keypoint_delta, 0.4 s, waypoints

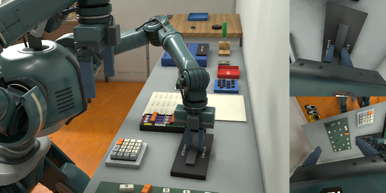R -101 250 680, 0 100 0, 22 0 98, 110. L 123 547 904, 0 100 0, 96 0 -27, 23. Base. Camera 577, -2 39 92, 100 4 0

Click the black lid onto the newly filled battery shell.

R500500500 L497463508477500503523500495 B500500500
